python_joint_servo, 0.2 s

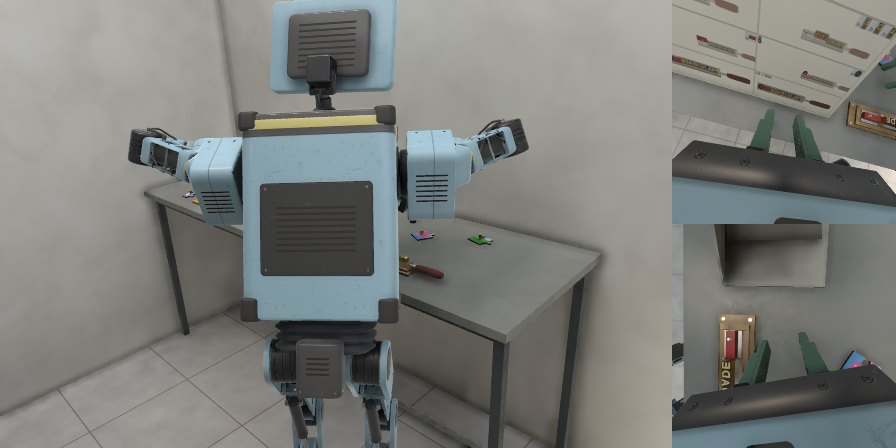R joints 118 44 -115 120 -102 48 13, 441 -118 75, 16 36 -92, 92 -40 1, 40. L joints 133 62 -124 139 -128 47 58, 435 186 148, 51 -35 -79, -56 -83 1, 27. Torso joints 443. Base. Camera -1142 -195 701, 92 14 -36, 12 -99 -6
right.servo_j([2.065, 0.774, -1.999, 2.098, -1.789, 0.831, 0.224])
right.gripper.move(0.040)
left.servo_j([2.318, 1.083, -2.156, 2.424, -2.237, 0.819, 1.012])
left.gripper.move(0.027)
torso.move(0.443)
base.move(0.000, 0.000, 0.000)

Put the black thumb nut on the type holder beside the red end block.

right.servo_j([2.079, 0.719, -1.992, 1.877, -1.544, 0.923, -0.159])
left.servo_j([2.318, 1.083, -2.156, 2.424, -2.237, 0.818, 1.011])
